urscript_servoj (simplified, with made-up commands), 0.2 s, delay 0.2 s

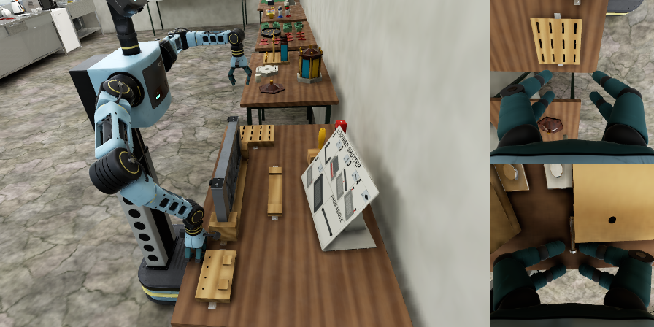R joints 56 70 -120 100 -123 37 -37, 262 -366 -6, -6 0 -100, -4 -100 0, 16, tips 19 -16 109, 19 16 109, -19 16 109, -19 -16 109. L joints 109 98 -107 113 88 -92 16, 365 460 329, 1 1 -100, -100 -1 -1, 57, tips 18 36 131, 19 -37 131, -19 -36 131, -19 36 131. Torso joints 801. Base. Camera 562 -1030 892, -11 80 -59, 99 9 -8
right: servoj([0.9839, 1.2139, -2.0952, 1.7536, -2.1402, 0.6522, -0.6515])
right: rq_move(219)
right: set_thumb([0.019, -0.016, 0.109])
right: set_index([0.019, 0.016, 0.109])
right: set_middle([-0.019, 0.016, 0.109])
right: set_ring([-0.019, -0.016, 0.109])
left: servoj([1.9049, 1.7144, -1.8731, 1.9752, 1.5297, -1.6060, 0.2722])
left: rq_move(126)
left: set_thumb([0.018, 0.036, 0.131])
left: set_index([0.019, -0.037, 0.131])
left: set_middle([-0.019, -0.036, 0.131])
left: set_ring([-0.019, 0.036, 0.131])
set_torso([0.801])
set_base([0.000, 0.000, 0.0000])

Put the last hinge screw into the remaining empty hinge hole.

right: servoj([0.9833, 1.2099, -2.0958, 1.7480, -2.1341, 0.6528, -0.6551])
right: rq_move(241)
right: set_thumb([0.019, -0.011, 0.109])
right: set_index([0.019, 0.011, 0.109])
right: set_middle([-0.019, 0.011, 0.109])
right: set_ring([-0.019, -0.011, 0.109])
left: rq_move(125)
left: set_thumb([0.018, 0.037, 0.131])
left: set_middle([-0.019, -0.037, 0.131])
left: set_ring([-0.019, 0.037, 0.131])
set_base([0.000, 0.000, 0.0002])
